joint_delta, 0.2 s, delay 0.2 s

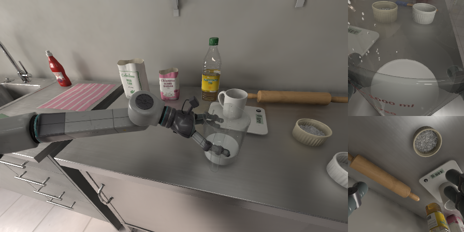R joints 142 35 -115 36 -59 101 45, 739 -359 263, 17 19 -97, -73 68 0, 97, tips 0 -58 145, 12 57 147, -12 57 147. L joints 115 54 -108 110 -29 28 -156, 579 -2 81, 14 -90 -41, -99 -17 3, 105, tips 0 62 146, 12 -62 147, -12 -59 147. Torso joints 132. Camera 249 25 398, 76 25 -60, 26 -96 -8

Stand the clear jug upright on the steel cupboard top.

R500500500501500500500501t500500500i500500500m500500500 L491501502500499498494485t500465499i500531501m500531500
